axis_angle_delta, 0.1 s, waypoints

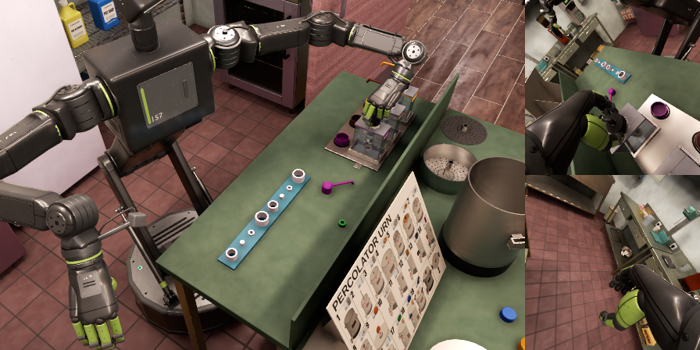R 541 -396 264, 1 0 -100, 93 -37 1, 50, tips 15 14 124, 21 79 125, 4 80 125, -12 80 122, -27 82 109. L 380 535 156, 1 -1 -100, 1 100 -1, 34, tips 16 -22 125, 24 -71 126, 7 -70 125, -10 -43 56, -22 -42 51. Base. Camera 1016 -423 1066, -54 43 -73, 63 77 -1

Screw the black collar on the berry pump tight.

right position: -0.1 0.0 0.1; rotation: 0.97 -0.23 -0.02 0.1; gripper: 5.1; thumb: 0.0 0.1 0.0; index: 0.0 -0.1 0.0; middle: 0.0 0.0 0.0; ring: 0.0 0.1 0.0; little: 0.0 0.0 0.0
left position: 0.0 0.1 0.0; rotation: 0.21 0.37 0.91 1.1; gripper: 4.0; thumb: 0.0 0.3 0.0; index: 0.0 -0.4 0.0; middle: 0.0 -0.4 0.0; ring: 0.0 0.0 0.0; little: 0.0 0.0 0.0
base: -0.1 0.1 0.0
